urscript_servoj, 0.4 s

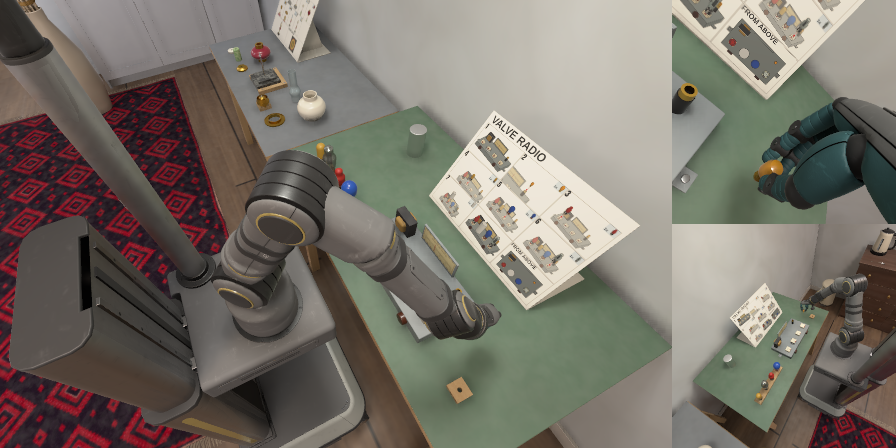R joints 43 19 3 122 74 19 -102, 434 -231 129, 0 -1 -100, 99 -12 1, 7, tips 12 28 104, 21 48 106, 5 47 105. Torso joints 586. Base. Camera 107 -347 835, 22 55 -81, 90 -43 -5
servoj([0.7573, 0.3372, 0.0557, 2.1345, 1.2982, 0.3311, -1.7799])
rq_move(234)
set_thumb([0.012, 0.028, 0.104])
set_index([0.021, 0.048, 0.106])
set_middle([0.005, 0.047, 0.105])
set_torso([0.586])
set_base([0.000, 0.000, 0.0000])

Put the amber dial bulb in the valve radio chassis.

servoj([0.5955, 0.3644, 0.0902, 2.0581, 1.1206, 0.3635, -1.6291])
rq_move(255)
set_thumb([0.015, 0.041, 0.101])
set_index([0.019, 0.039, 0.103])
set_middle([0.005, 0.042, 0.103])
set_base([0.000, 0.000, -0.0001])
